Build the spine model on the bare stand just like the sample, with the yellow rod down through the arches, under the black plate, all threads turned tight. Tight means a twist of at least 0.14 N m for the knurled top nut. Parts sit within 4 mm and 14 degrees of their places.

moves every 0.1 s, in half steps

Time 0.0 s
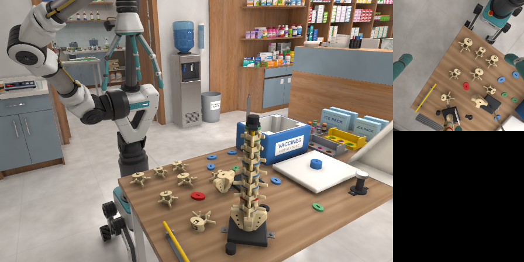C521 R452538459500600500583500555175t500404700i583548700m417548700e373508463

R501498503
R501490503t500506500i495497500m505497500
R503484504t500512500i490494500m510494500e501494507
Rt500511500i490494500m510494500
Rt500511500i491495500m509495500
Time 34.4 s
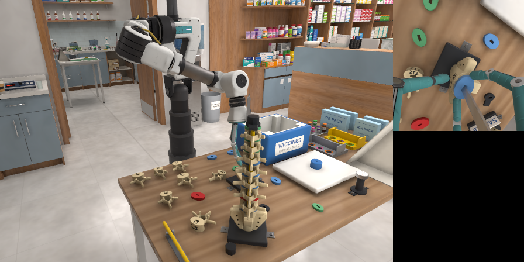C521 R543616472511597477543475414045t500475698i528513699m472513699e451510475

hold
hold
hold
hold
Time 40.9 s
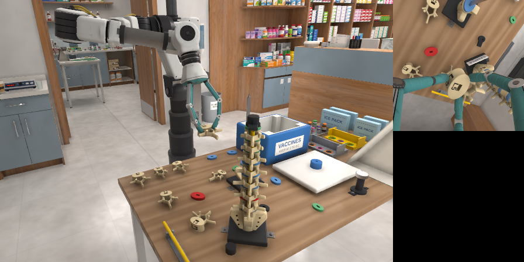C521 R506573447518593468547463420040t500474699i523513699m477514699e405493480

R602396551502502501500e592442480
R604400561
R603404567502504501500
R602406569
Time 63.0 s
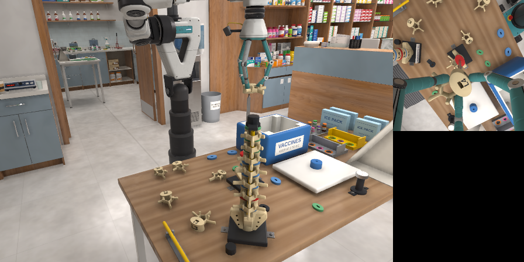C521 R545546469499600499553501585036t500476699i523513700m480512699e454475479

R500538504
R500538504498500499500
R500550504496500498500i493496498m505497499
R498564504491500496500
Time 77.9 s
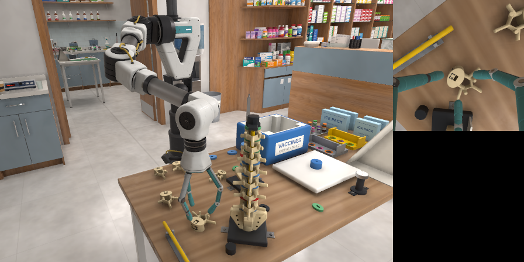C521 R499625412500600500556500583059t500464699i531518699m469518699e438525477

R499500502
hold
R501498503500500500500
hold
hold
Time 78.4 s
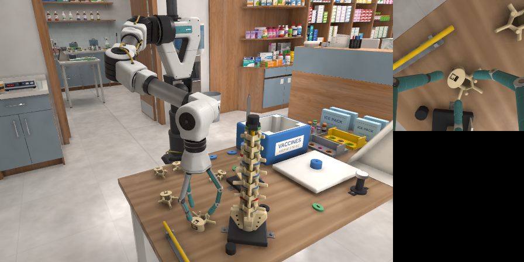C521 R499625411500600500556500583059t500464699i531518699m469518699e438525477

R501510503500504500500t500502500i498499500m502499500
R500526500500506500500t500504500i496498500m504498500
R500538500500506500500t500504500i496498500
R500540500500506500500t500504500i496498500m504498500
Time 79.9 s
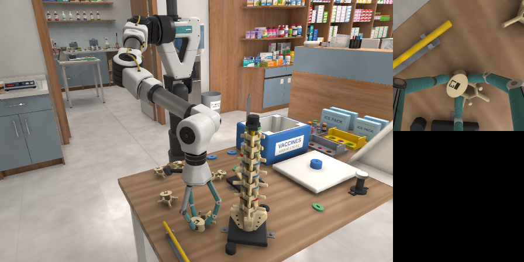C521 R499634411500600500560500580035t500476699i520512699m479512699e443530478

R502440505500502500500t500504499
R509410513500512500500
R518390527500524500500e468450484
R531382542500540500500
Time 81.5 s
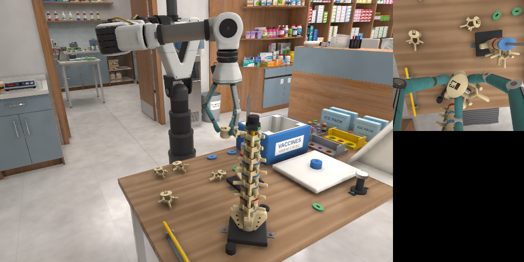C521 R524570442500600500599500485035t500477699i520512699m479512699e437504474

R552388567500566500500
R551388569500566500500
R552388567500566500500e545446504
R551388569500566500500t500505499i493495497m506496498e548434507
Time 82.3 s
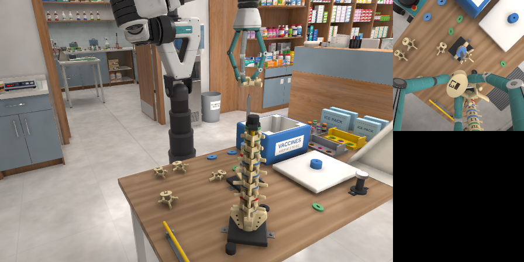C521 R540536463500600500564500423035t500476699i520512699m479512699e452483476

R531460542501540498500e520450514
R518486527
R509494513501512498500
hold
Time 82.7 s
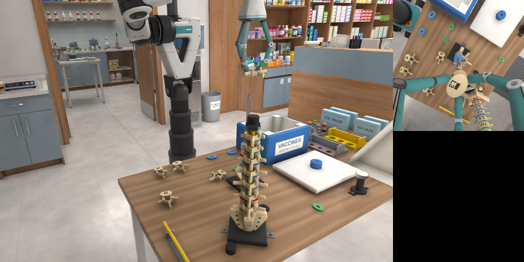C521 R544531468500600500549500413035t500476699i520512699m479512699e454476478

R502498505500502500500
R500498504
hold
R500500504
R504516506499500502500
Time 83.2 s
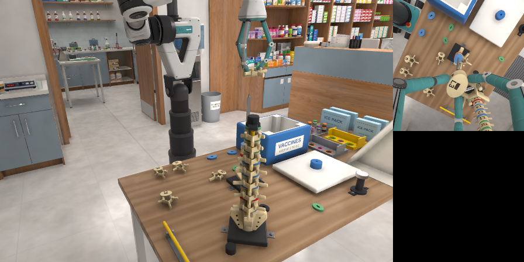C521 R544531468500600500549500413035t500476699i520512699m479512699e454476478

R506536510
R506552510498500504500
R506558510
R503558508
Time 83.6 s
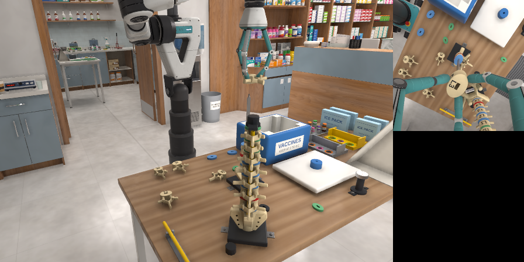C521 R545538469499600500549501413035t500476699i520512699m479512699e455480478

R501558507
R500550504
R500544504e495518496
R501538503i495497499m505497499
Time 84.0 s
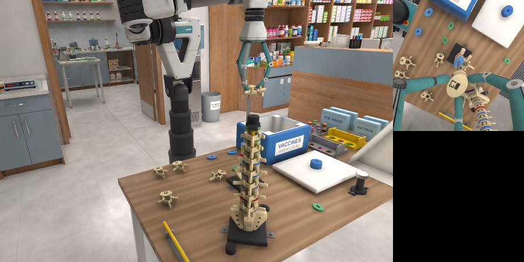C521 R545546469498600500549501413035t500476699i520512699m479512699e455484477

R501538503498500499500
R500552504495500497500
R499568506489500495500
R497582507480500490500
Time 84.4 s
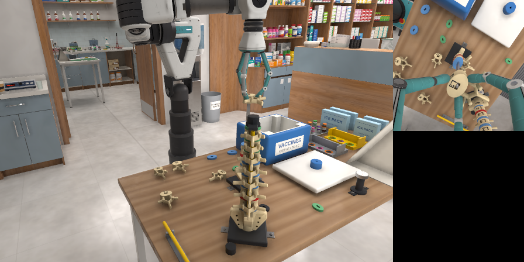C521 R545555469499600497548498413035t500476699i520513699m479512699e454487476

R497586512470500483500
R496588513463500480500
R495590515462500477500e455550492
R496596513467500480500e465552494
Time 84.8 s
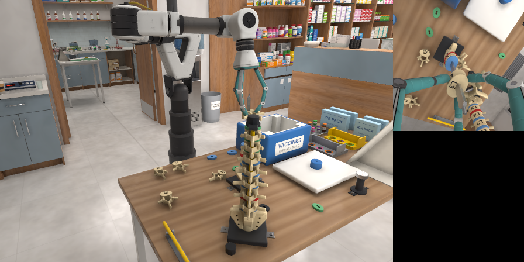C521 R545569469508598480547478415035t500476699i520512699m479512699e447495474

R497598512475500483500t500506499i493497498m506497498
R498598508483498490500t500505499i495497498m505497498
R499592506t500506499i494496498m506496498
R500576504i493495498m507494498
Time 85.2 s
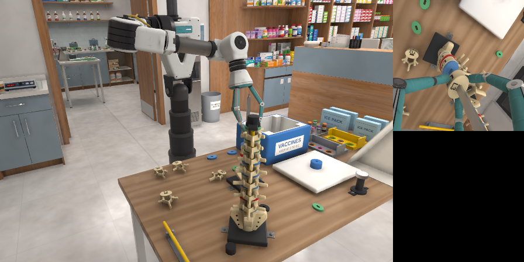C521 R545583469515594470546466418036t500476699i520513699m479513699e445503474

R501556503i494496498m506495498
R501534503t500504499i495496498m505495498
hold
hold
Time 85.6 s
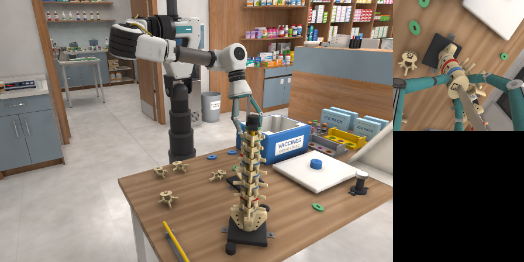C521 R545592469516594469546465418036t500476699i520513699m479513699e445508474

Rt500505499m506495498
hold
Ri494496498
Rt500504500i495496499m505496499
R501498503t500501500i498499500m502498500
R501494503t500499500i501500500m499500500
R499480506t500499500i501501500m499501500
R495466515t500498500i502501500m498501500e492480498
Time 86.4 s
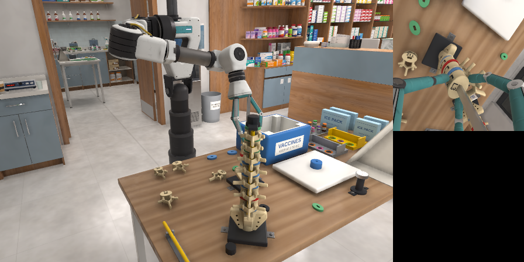C521 R545592470516594469546465418039t500475699i521514700m477514700e445508474

R481456544t500498500i502501500e486474498
R467460573499496502500t500494500i506503500m495502500e481476498
R460484601501484507500t500489500i510505499m491505499e489488499
R463510613505472513500i509504500
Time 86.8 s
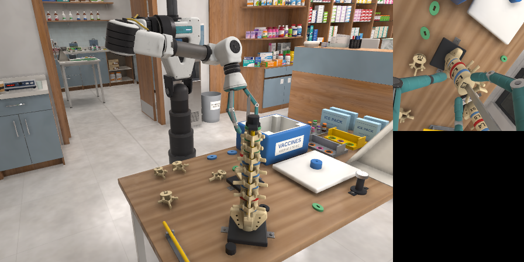C521 R540586479516594469548465420053t500467699i527517699m472517700e443504474

R475540617507454521500t500494500i506502500m495503500
R487560616509442527500
R496572614511432528500
R500578615512428526500e554526508
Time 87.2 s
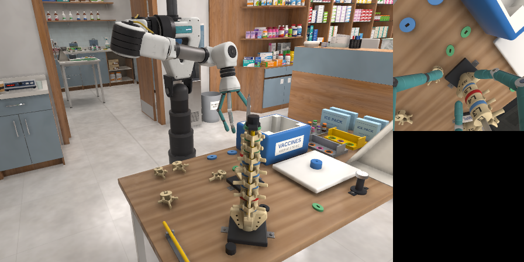C521 R537594497512597477573476436064t500462699i533519699m467520700e448507474

R500580615513426524500e559524511
R501580614516424523500
R500582611516424521500
R500582611518424518500
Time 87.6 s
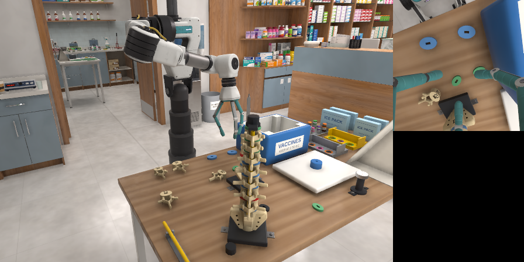C521 R537608516506599488595491470064t500462699i533519699m467520700e459511477

R499584608517428515500
R499584599516434512500
R499582575514450509500
R501574549509468504500
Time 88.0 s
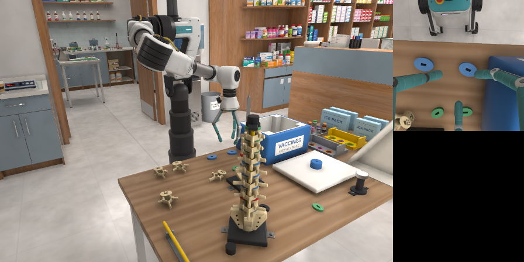C521 R536620530501600497600499503064t500462699i533519699m467520700e467519480

R499550524e513526511
hold
R500508504
hold
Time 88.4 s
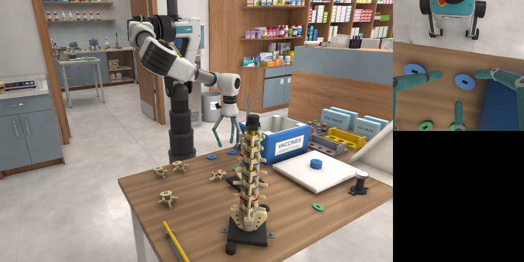C521 R536628535500600500599500513064t500462699i533519699m467520700e469522481

hold
hold
R504514502t500502500i498499500m502498500
R504532502t500508500i493496500m507495500
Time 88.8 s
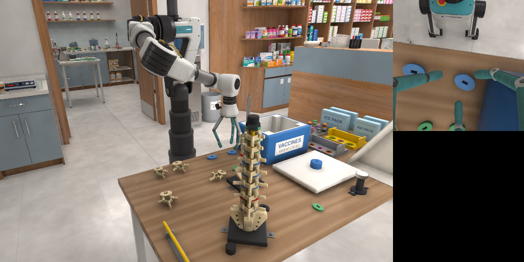C521 R536628535500600500599500513064t500462699i533519699m467519700e469522482

R504544502t500511500i490494500m511494500
R504546502t500511500i490494500m511494500
R504538502t500501500i498499499m503499499
R502528501t500505499i493496498m507496498
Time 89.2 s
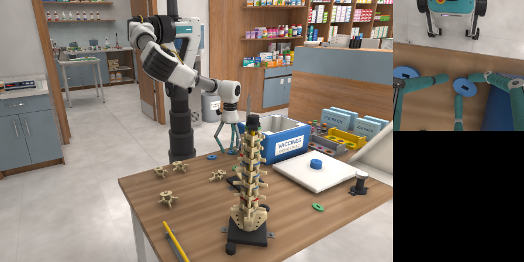C521 R536636535500600500599500513040t500473699i523513699m478513699e470527483

Rt500504500i496498500m503498500
Rt500503501i502501501m499501501
R499502502t500499500i499501500m501500500
Rt500503499i494497499m506497499
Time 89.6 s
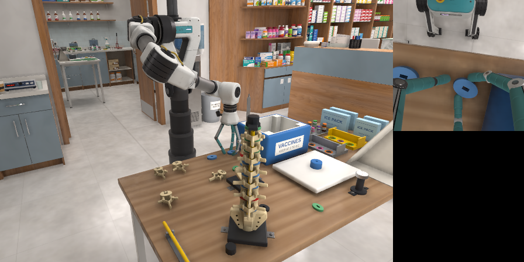C521 R537637535500600500599500513036t500477699i523512699m479511699e470528483

Ri493497498m507497498
Ri492497498
R499496502499500502500t500502500
R499490502t500501500i493498499m507498499
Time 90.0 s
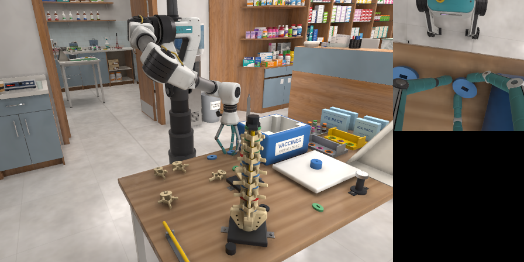C521 R537637535500600500599500513031t500481698i521510699m480510699e470528483

R499482502
R501476503
R501464503
R500450500500498500500
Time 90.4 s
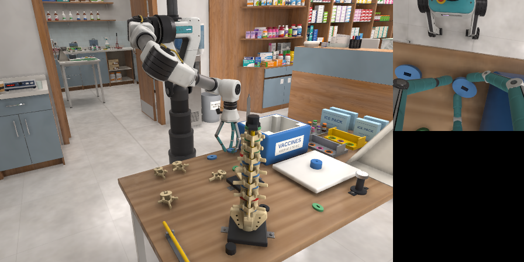C521 R537634535500600500599500513030t500481698i521510699m480509699e470526483

R503426490500496500500e493444483
R505404476500494500500
R509386458500492500500
R512380443499490502500
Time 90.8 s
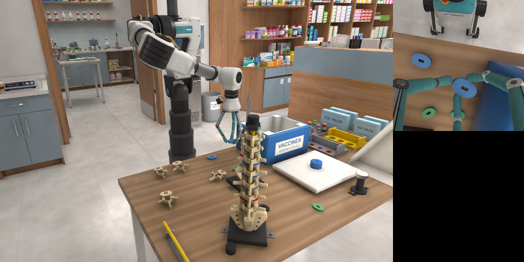C521 R537621531501600500599500515030t500481698i521510699m480509699e468516480

R513378435499488502500
R515376432499486502500
R514376429500486500500
R513378426500486500500e460416490
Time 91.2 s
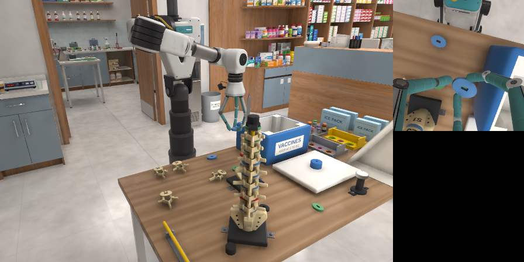C521 R540602520500600500597500522030t500481698i521510699m480509699e463503477

R510380423500486500500
R509380422499486502500
R509380422499486502500
R507380421499486502500
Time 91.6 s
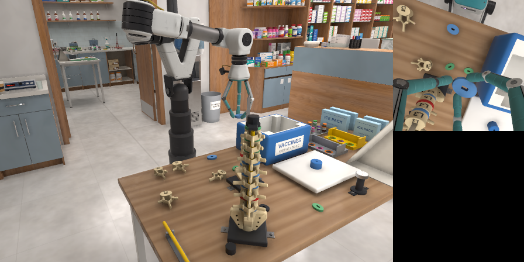C521 R541583507500600500595500530030t500481698i521510699m480509699e457491476

R506382419500486500500
R502384417500486500500e471448504
R501386414500486500500e473452505
R500386413499486502500e479450507
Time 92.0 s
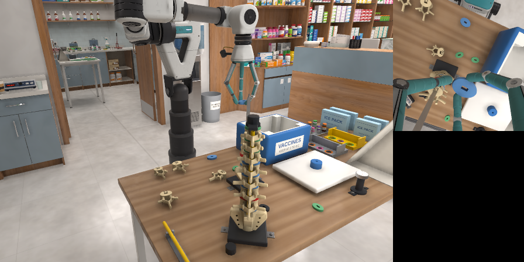C521 R542565493501600500593499537030t500481698i521510699m480509699e452482476

R500388411499488502500
R499388411499488502500
R498390412500486500500
R498398417500486500500
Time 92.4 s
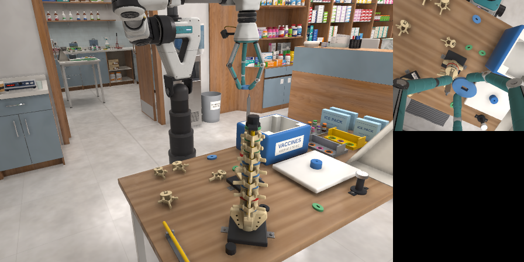C521 R542545477500600500589500545030t500481698i521510699m480509699e450476478

R498428430
R498460448499492502500
R500484469
hold
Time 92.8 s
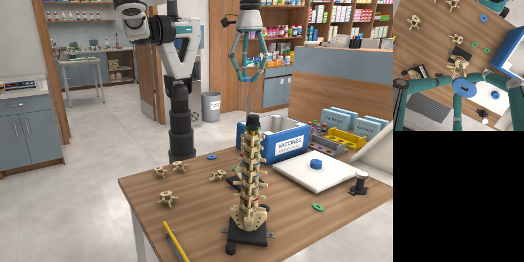C521 R542538468500600501587500548030t500481698i521510699m480509699e451474478

hold
R499498502498500499500
hold
hold
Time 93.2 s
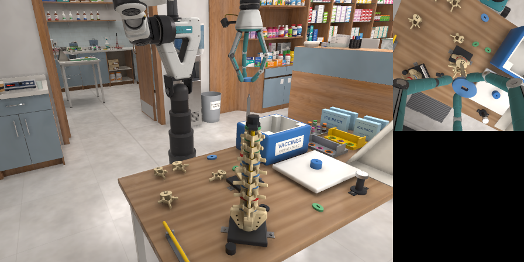C521 R541538468500600500587500549030t500481698i521510699m480509699e451474478

hold
R503518504501498498500e499506497
R503538504502496496500
R503554504
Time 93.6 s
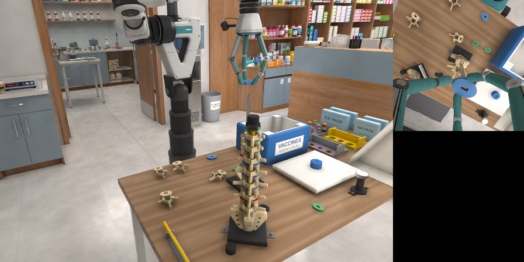C521 R542542468501600501587499550030t500481698i521510699m480509699e450475478

R501558503
R503552504
R502544505
R500542504501500498500
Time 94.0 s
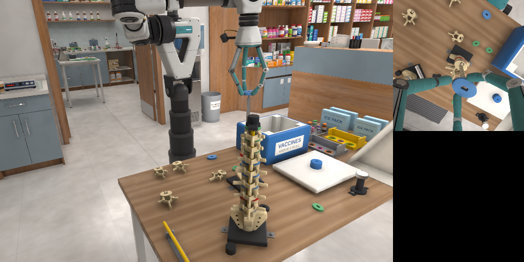C521 R542550468502600501587498550030t500481698i521510699m480509699e449479477

R498542504503500495500
R496556500508500488500
R494570499512500479500e446550487
R492584498517500470500e426566487
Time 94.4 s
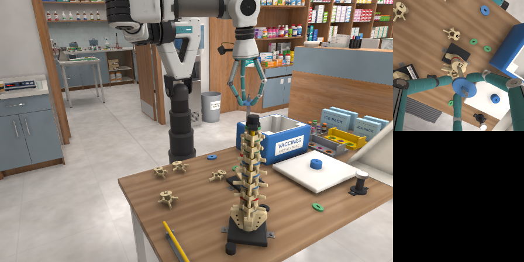C521 R542558468507600504586492550030t500481698i521510699m480509699e446485475

R490590497519500465500e414574490
R490596497519500465500e421578493
R492598498515500469500
R496600500510500480500
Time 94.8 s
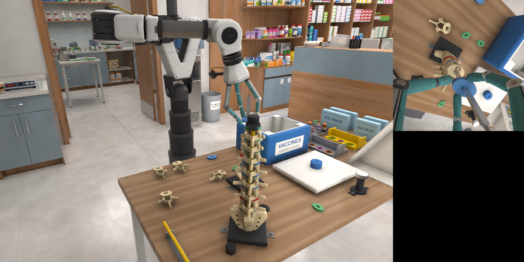C521 R542573468524596515583472548030t500481698i521510699m480509699e434496474

R499596502
R501578503
R500558504
R500534504
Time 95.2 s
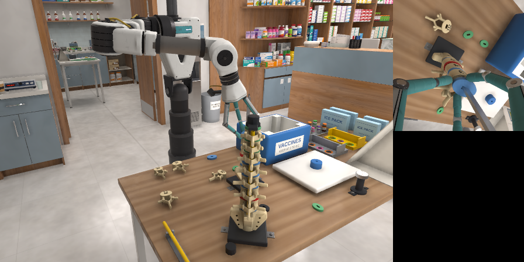C521 R542588468529594517582467547030t500481698i521510699m480509699e432504474

hold
hold
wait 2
R501498503t500498500i495499499m505500499
R499494502t500491501i502503500m498504500
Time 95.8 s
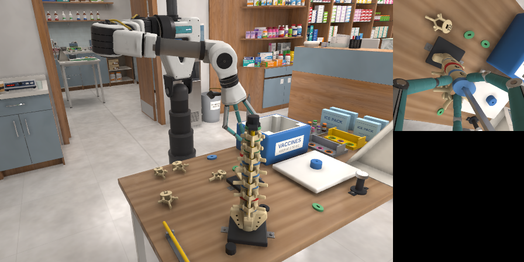C521 R542589468529594517582467547031t500480698i521510699m480509699e432505474

R497482501t500484501i509508500m490508500
R490468497t500484501i511509500m487509500
R468458484i509506500e468478502
R442452472498498499500e446474505
